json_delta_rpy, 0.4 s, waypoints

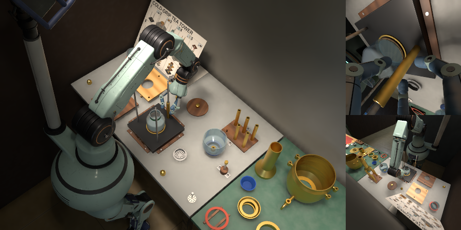R 382 19 815, -57 -4 -82, 47 -83 -29, 43, tips 0 -30 147, 26 14 147, -25 14 146. Base. Camera -330 -695 2256, 40 39 -83, 70 -71 1

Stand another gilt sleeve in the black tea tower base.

{"arm": {"position": {"x": 44.9, "y": -4.2, "z": 59.2}, "rotation": {"roll": 0.3, "pitch": -1.2, "yaw": 0.5}, "thumb": {"thumb_x": 0.0, "thumb_y": -0.4, "thumb_z": -0.4}, "index": {"index_x": 0.1, "index_y": 0.2, "index_z": 0.1}, "middle": {"middle_x": 0.2, "middle_y": 0.2, "middle_z": -0.1}}}
